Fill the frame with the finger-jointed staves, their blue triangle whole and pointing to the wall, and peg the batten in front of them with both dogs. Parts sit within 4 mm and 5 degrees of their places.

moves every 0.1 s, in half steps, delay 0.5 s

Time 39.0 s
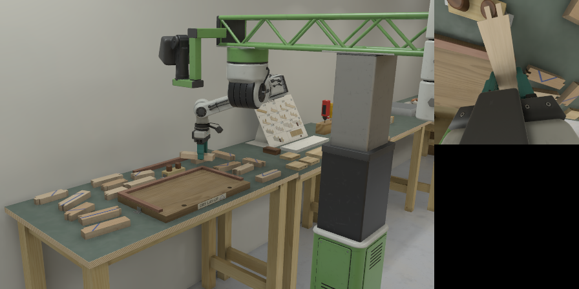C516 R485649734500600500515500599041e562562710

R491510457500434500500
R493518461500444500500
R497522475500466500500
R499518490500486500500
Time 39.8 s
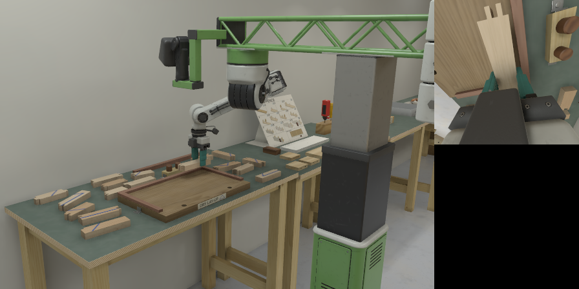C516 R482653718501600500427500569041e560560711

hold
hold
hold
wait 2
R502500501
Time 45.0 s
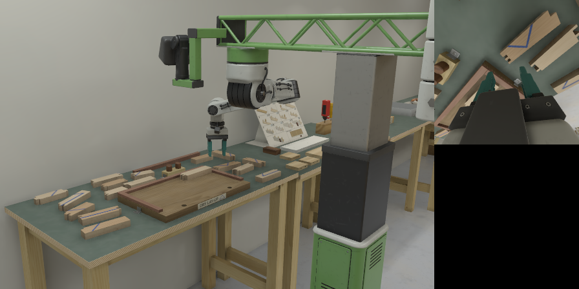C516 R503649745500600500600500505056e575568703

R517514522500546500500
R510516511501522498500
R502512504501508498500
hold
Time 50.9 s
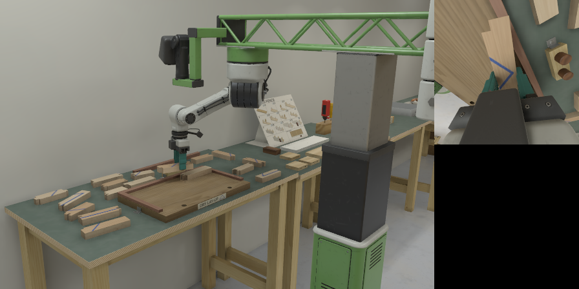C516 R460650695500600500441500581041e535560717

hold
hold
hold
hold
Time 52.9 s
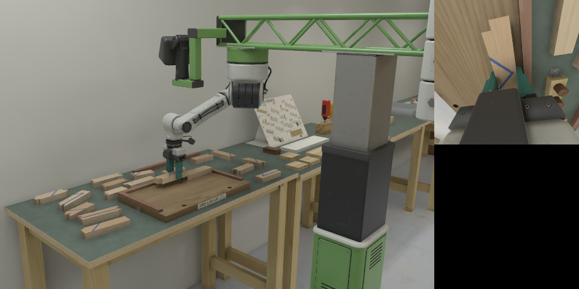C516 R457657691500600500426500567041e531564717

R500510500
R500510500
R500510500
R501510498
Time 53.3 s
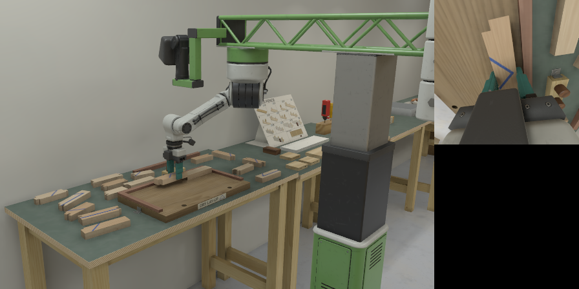C516 R457658691500600500426500567041e531564716

R503510499500500500510
R500506500499500502506
hold
R500500500500500500500
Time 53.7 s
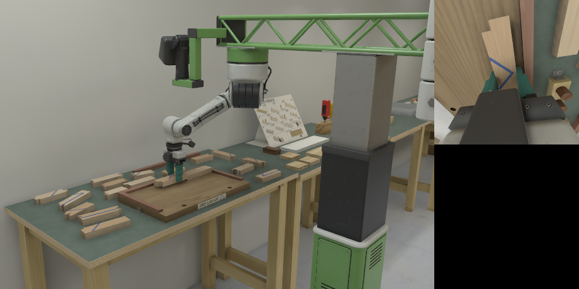C516 R457661691500600500426500567041e531566716

hold
hold
hold
hold
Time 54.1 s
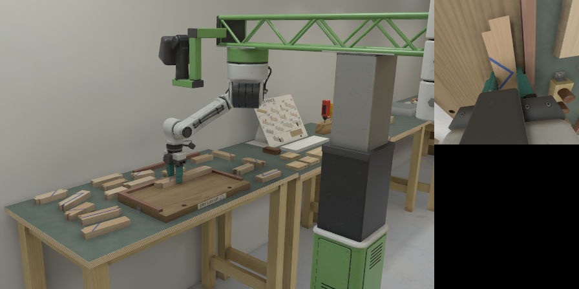C516 R457662691500600500426500568041e531567716

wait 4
R501476498
R498454499
R488448500
R477452503500506500509
R467466504500528500500
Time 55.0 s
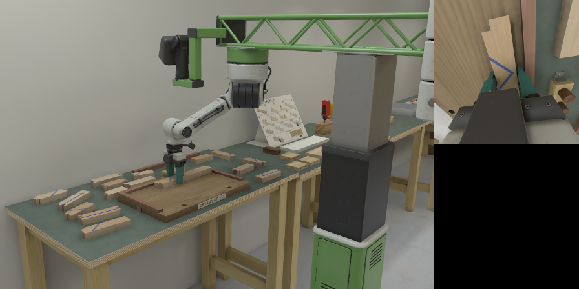C516 R457662691500600500426500567047e531567716

R463478503500552500500e474502501
R463488503498568499500e471514499
R463492503498574499500e473520498
R465496505500578500500e476522497
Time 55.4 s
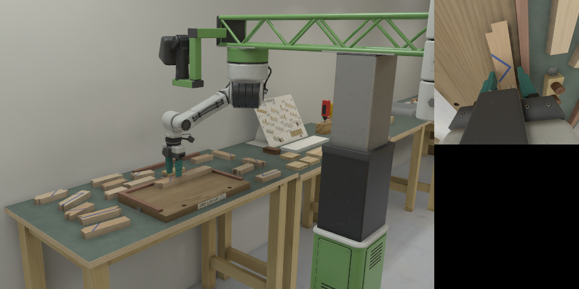C516 R455652691500600500427500569047e530561717

R467498504501578498500
R468498502500578500500
R471500501500578500500
R470500503500578500500e480524495
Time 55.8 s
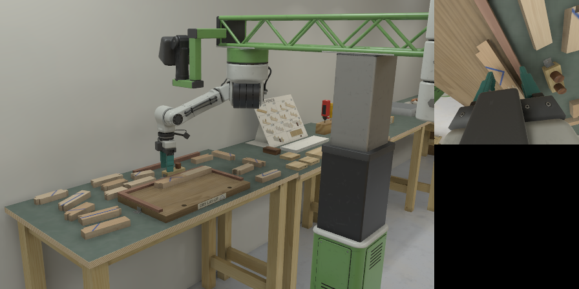C516 R447649692500600500465501594056e525563717

R470498503500578500500e475518495
R471498501500578500500e480518495
R473500502500578500500e481524493
R472500504500578500500e481522493
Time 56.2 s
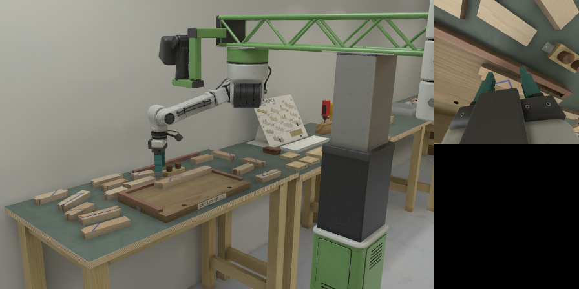C516 R440649693501600499523500597056e520569716

R470500503500578500500e479522492
R470500503500578500500e477522491
R471500501500578500500e477522491
R470500503500578500500e476520490
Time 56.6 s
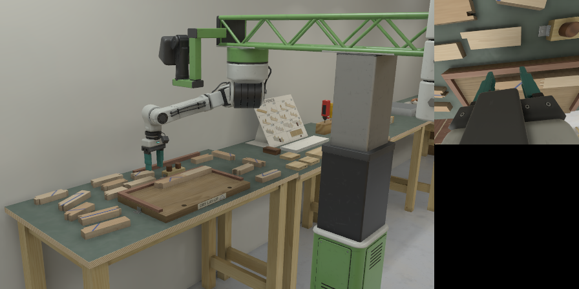C516 R434649694500600499572500569056e515574714

R468502502500580500500e474522489
R466502503502578501500e472522488
R466504503500578500500e470520487
R463506503500574500500
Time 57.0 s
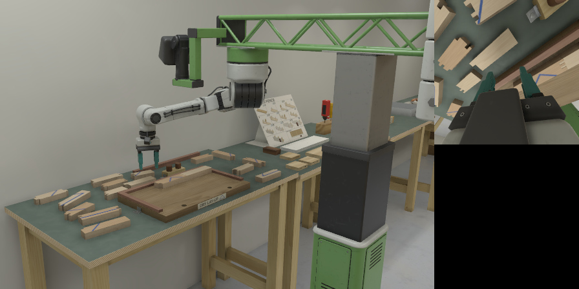C516 R427649694500600499598500518056e511578713

R465512505500568500500
R473516502500546500500
R487516502500522500500
R496510500502508501500
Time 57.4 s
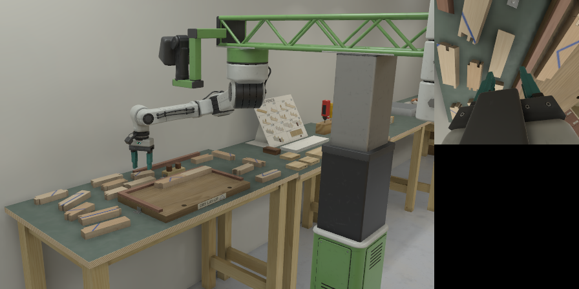C516 R420649695500600499592500461056e505583710

R498504499
hold
hold
R503522499500500500500
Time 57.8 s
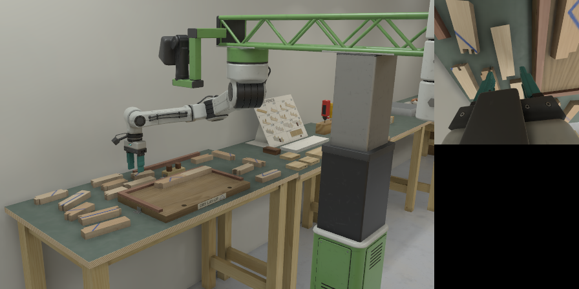C516 R414653696500600499573500431056e500587707

R503546499500502500500e498518492
R501558498e499522490
R500556500
R500548500
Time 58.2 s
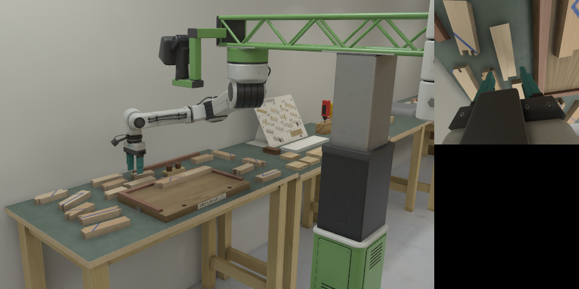C516 R414653695499600500572500431056e499588707

R500534500
R502518501
hold
hold
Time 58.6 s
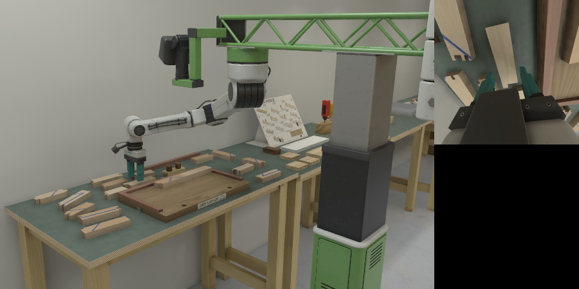C516 R414664695500600500571500430056e499592705

R500498500500500500460
R500498500500500500460
R500498500500500500460
hold
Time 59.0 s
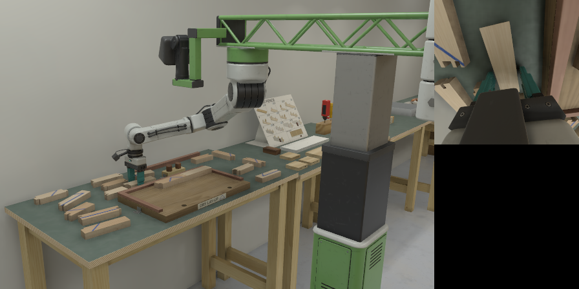C516 R414669695499600500571500430056e499595703

R501500498500500500460
R501500498500500500460
R501500498500500500490
R500500500500500500490
R500500500500500500490
hold
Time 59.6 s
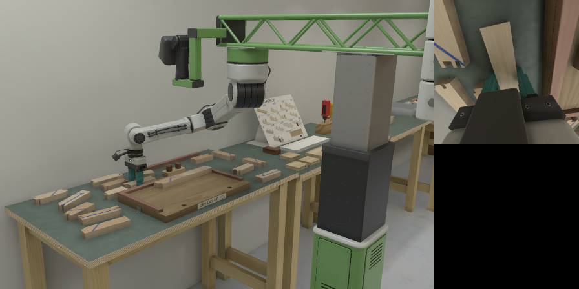C516 R414669695499600500571500430041e499595703

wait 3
R500478500
R501454498e502476513
R502430497e503464518
R504422493e503462518
R509438485501492498500
R512460477501480498500
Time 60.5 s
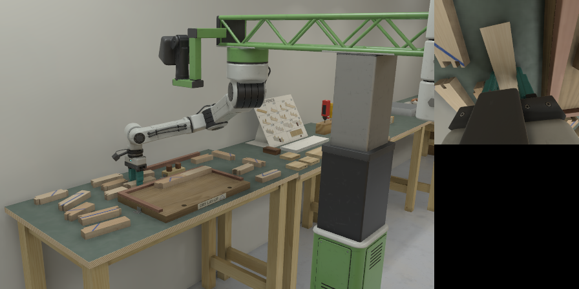C516 R415669695500600500571500430041e499595704

R515476472498458499500
R516482473498436499500e507478509
R516490473500426500500e504476509
R514494473500424500500e502478508
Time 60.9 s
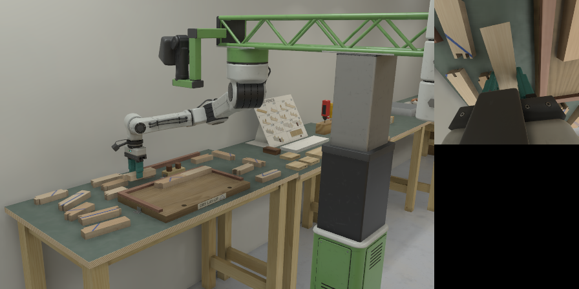C516 R415654694499600500572501430041e500587707

R513494475500424500500e500478507
R512494477500424500500e503480507
R511496478500424500500e500482504
R511500478500424500500e501482505
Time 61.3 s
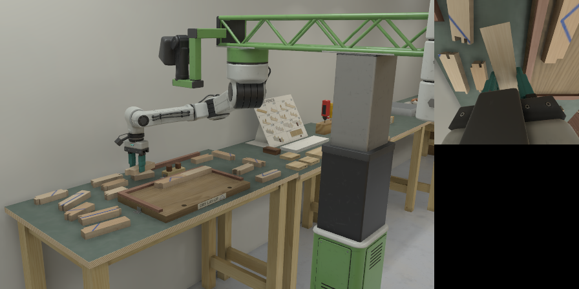C516 R418650688500600500592500460041e502583709

R511498478500424500500e497478505
R512498479500424500500e495478504
R511498478500424500500e498482503
R512500479500424500500e496482502
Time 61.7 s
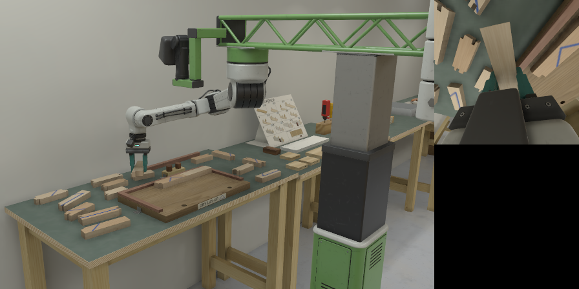C516 R421649683500600500599500516041e502579710

R511500478500424500500e498482503
R512498479500424500500e496482502
R511498478500424500500e496482502
R511500478500424500500e495482501
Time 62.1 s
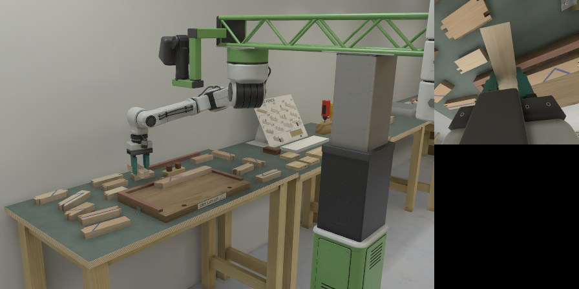C516 R423649679500600500575500567041e501575711

R512502479500424500500e495482501
R513502478500424500500e495482501
R513502475500424500500e493482500
R514504473500424500500e491484499
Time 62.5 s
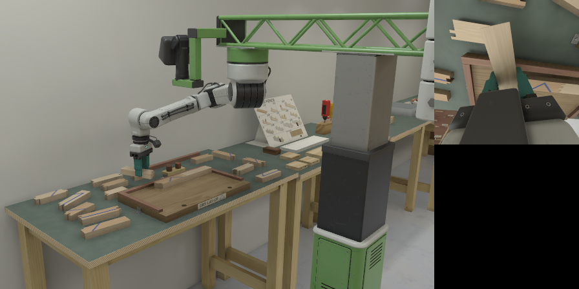C516 R426649674500600500527500596041e501571712

R514510473500428500500e491488499
R514516473500436500500e488492497
R509518482500460500500
R504518493500484500500
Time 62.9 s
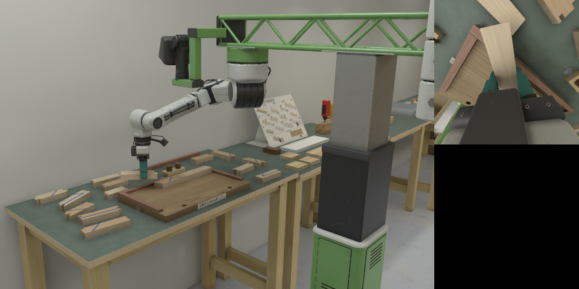C516 R428650669500600500471500596041e499567712

R501512498
hold
hold
hold
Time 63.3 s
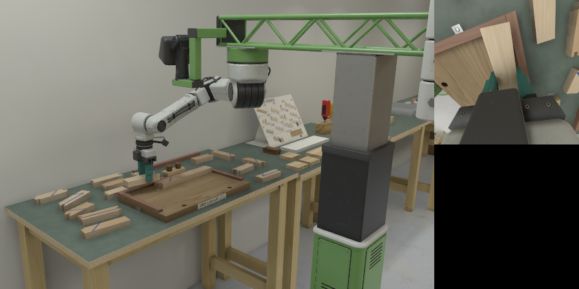C516 R431652664501600500429500570041e497566711

hold
hold
R503500502
R507500504
R509502505
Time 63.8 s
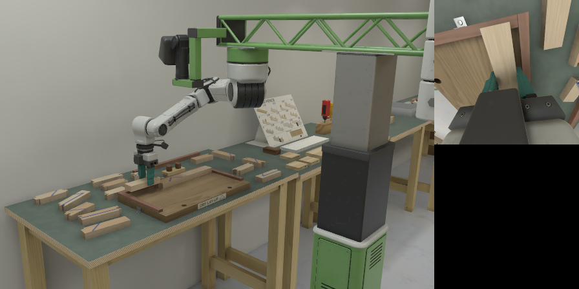C516 R431654663500600500427500568041e496567711

R508502507
R506502506
R503504502
R502508501
R500510500
R502508501
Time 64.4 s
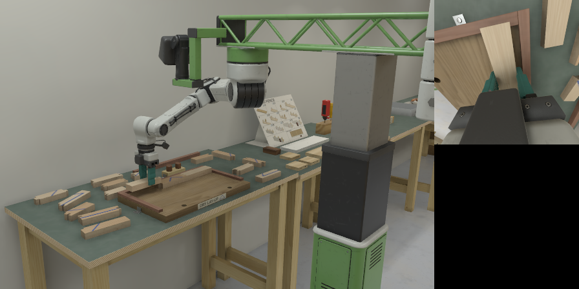C516 R433655664500600500427500568041e498567712

R503506502
R502504504
R500504500
R500504500
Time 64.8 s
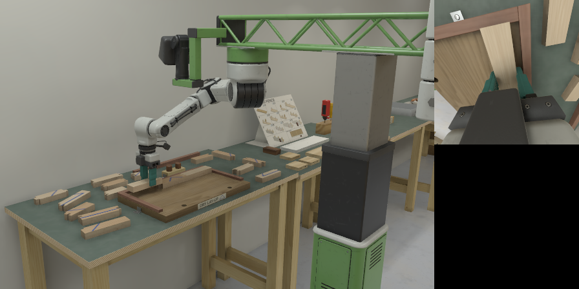C516 R433656665500600500427500568041e499568712

R500508500
R500510500
R500510500
R500510500
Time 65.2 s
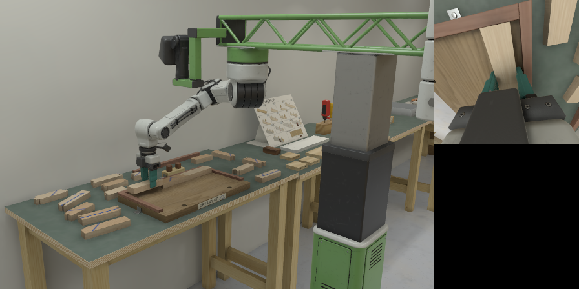C516 R433658665500600500427500568041e499569712

R500510500
R503510499500500500510
R503504499500500500506
R500500500
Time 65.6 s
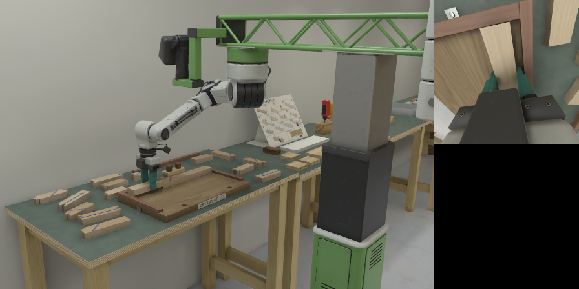C516 R433660665501600500427500568041e499571711

hold
hold
hold
hold
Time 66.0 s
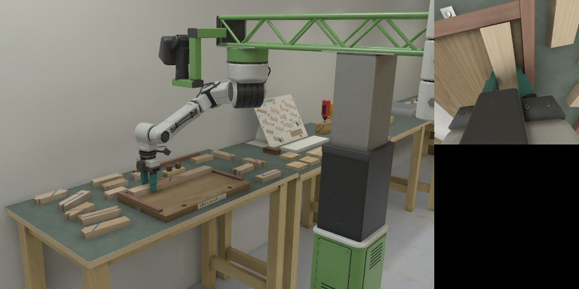C516 R433662665500600500427500568041e499572711

hold
hold
hold
hold
hold
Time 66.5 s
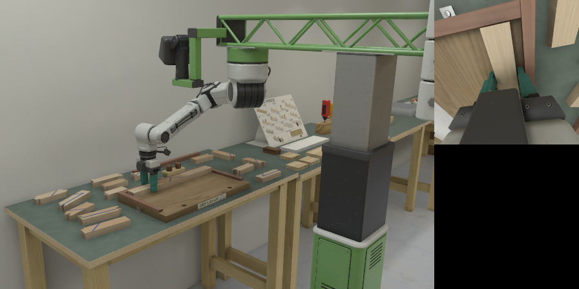C516 R433662665500600500427500568047e499572711

R501478498
R502460497
R512460484
R523472469
R537488450
R541502443e497510498
R531524456
R515538479
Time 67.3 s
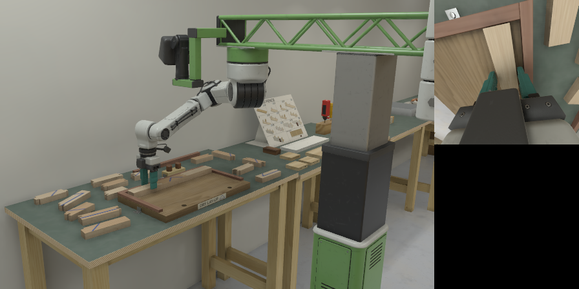C516 R434657665500600500427500568047e499569712

R501536498
R490522508
R486510512
R484504516
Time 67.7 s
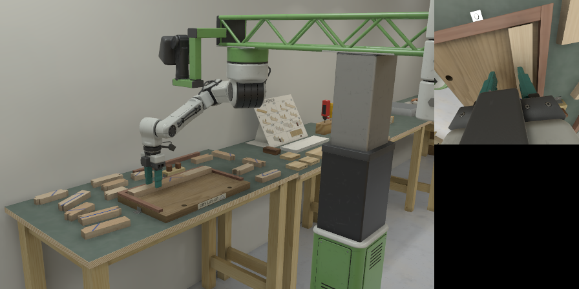C516 R441655655500600500427500568047e499571711

R483500518
R484498516
R489498510
R498500503
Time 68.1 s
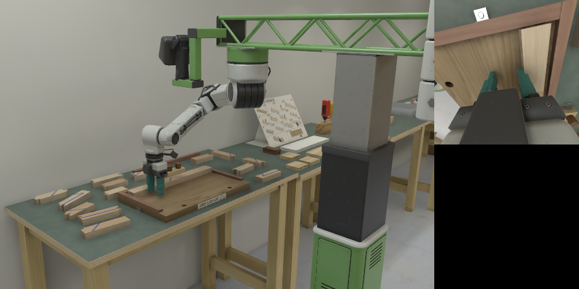C516 R441662654500600500427500568047e499575711

R513500494
R533500487
R550498502
R559498526e559484519
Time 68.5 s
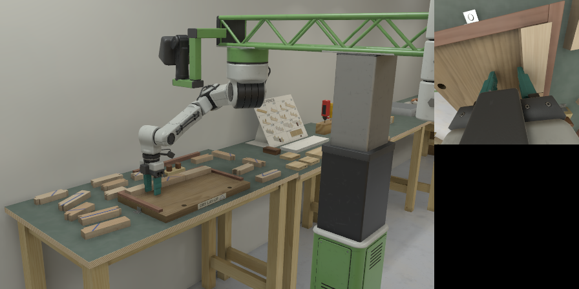C516 R438662657501600500427501568046e498574710

R568500554e582472523
R572500574e599466522
R576500583e605462516
R576500583
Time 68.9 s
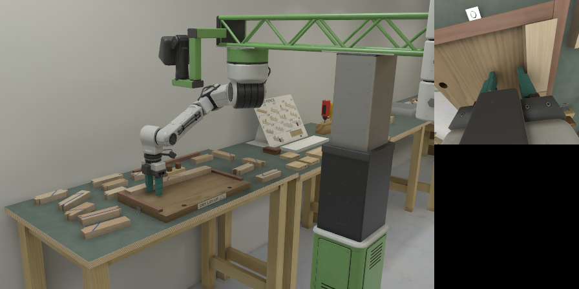C516 R442662656500600500427500568047e503575712

R576500580
R576498580
R576498583
R575500582
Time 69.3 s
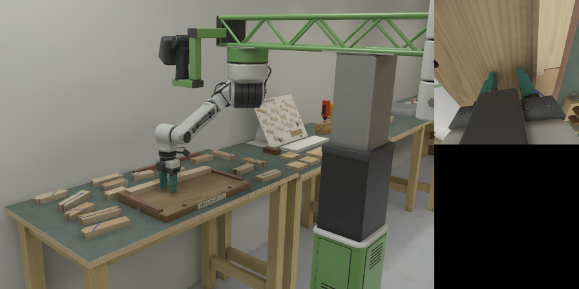C516 R457662668500600500427500568047e522568716

R565500574
R554500565e566490483
R533500550e545500487
R512498535e519500495
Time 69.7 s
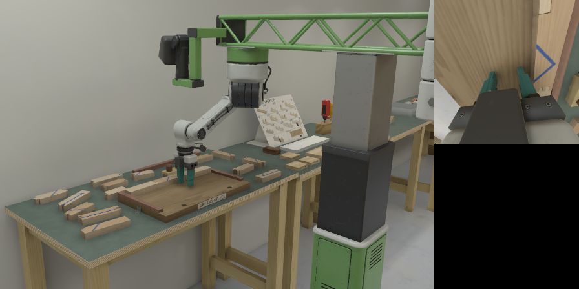C516 R473662686500600500427500568047e544559715

R494498526e495496501
R487500522
R484500519
R486500515
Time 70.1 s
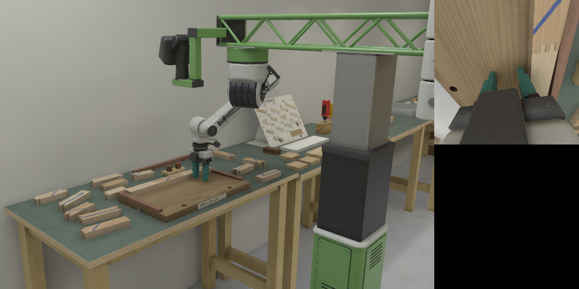C516 R487662701501600500427500568047e557555712

hold
R497498505
hold
hold
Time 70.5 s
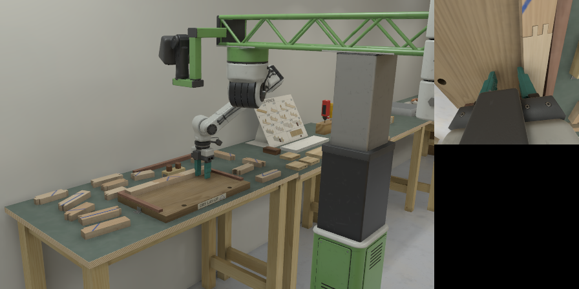C516 R485662707501600500427500568047e555555713

R504498498
R509496493
R510478492
R502456492
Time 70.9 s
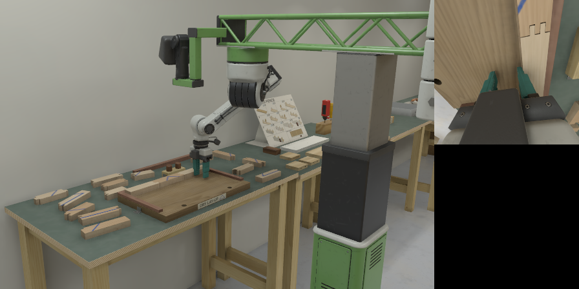C516 R484662708501600500426501568046e554554713

R484444488
R461446479500500500509
R427462466e434486517
R400478457e402502523
R384492449e384518522
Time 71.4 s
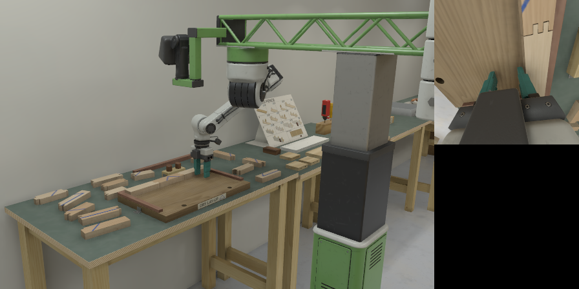C516 R486659707501600500427500568047e557551712

R381496450e380526514
R382500448e382530506
R383500451e383526497
R383500451e381520489
